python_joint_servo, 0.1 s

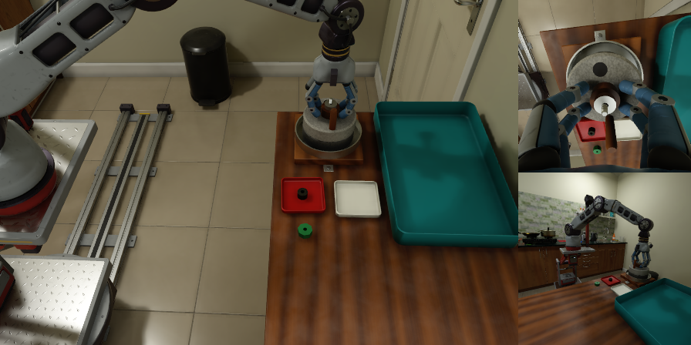R joints -21 57 62 0 62 26, 940 261 934, 0 0 -100, 100 -8 0, 42, tips 19 -29 146, 18 29 147, -18 29 147, -18 -29 147. Torso joints 450. Camera 855 -561 1624, -8 66 -75, 100 7 -5
arm.servo_j([-0.370, 0.988, 1.079, -0.004, 1.078, 0.447])
arm.gripper.move(0.042)
arm.move_thumb(0.019, -0.029, 0.146)
arm.move_index(0.018, 0.029, 0.147)
arm.move_middle(-0.018, 0.029, 0.147)
arm.move_ring(-0.018, -0.029, 0.147)
torso.move(0.450)

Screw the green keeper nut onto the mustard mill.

arm.servo_j([-0.370, 0.955, 1.062, -0.004, 1.126, 0.447])
